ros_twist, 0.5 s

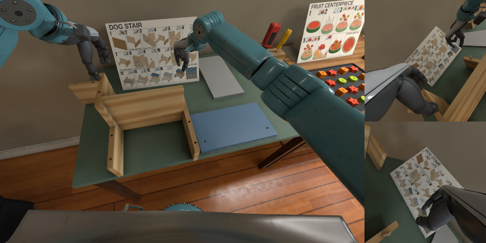R 671 15 985, 6 5 -100, 83 55 7, 10, tips 15 29 124, 15 65 125, 6 44 74. L 495 241 1102, 0 0 -100, -100 0 0, 58, tips 15 -10 125, 21 -84 125, 4 -83 125. Base. Camera 132 2 1368, 56 1 -83, 2 -100 0

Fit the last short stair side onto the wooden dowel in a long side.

right_twist: {linear: {x: 0.000, y: 0.000, z: 0.000}, angular: {x: 0.00, y: 0.00, z: 0.00}}
right_gripper: {position: 0.011}
right_thumb: {thumb_x: 0.000, thumb_y: 0.000, thumb_z: 0.000}
right_index: {index_x: 0.000, index_y: 0.000, index_z: 0.000}
right_middle: {middle_x: 0.000, middle_y: 0.000, middle_z: 0.000}
left_twist: {linear: {x: 0.000, y: 0.000, z: 0.000}, angular: {x: 0.00, y: 0.00, z: 0.00}}
left_gripper: {position: 0.058}
left_thumb: {thumb_x: 0.000, thumb_y: 0.000, thumb_z: 0.000}
left_index: {index_x: 0.000, index_y: 0.000, index_z: 0.000}
left_middle: {middle_x: 0.000, middle_y: 0.000, middle_z: 0.000}
cmd_vel: {linear: {x: 0.012, y: 0.087}, angular: {z: -0.140}}
